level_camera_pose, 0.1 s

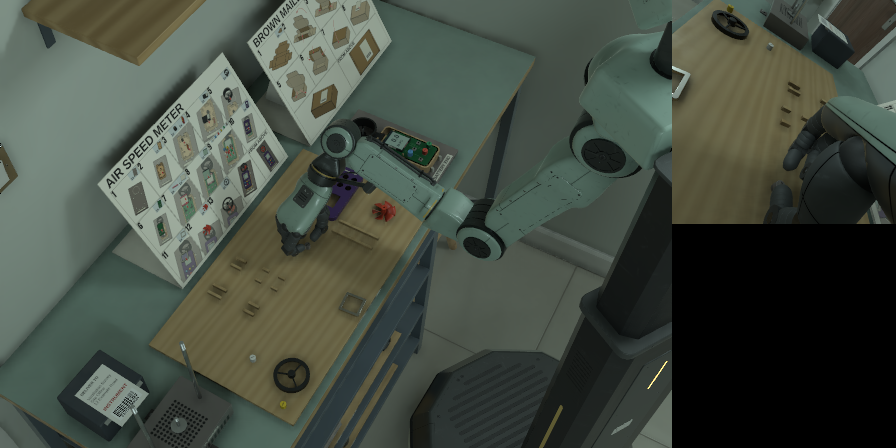R -82 1484 1022, 0 100 0, -73 0 -69, 9, tips 22 37 129, 23 76 131, 8 52 90, -13 48 80. Base. Camera 2288, -1 81 59, 100 1 0
R480871506500600500427500431009t500500500i500500500m500500500r500500500 B500500500

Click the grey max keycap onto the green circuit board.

R480873506500600500427500431009m499500500r500500499
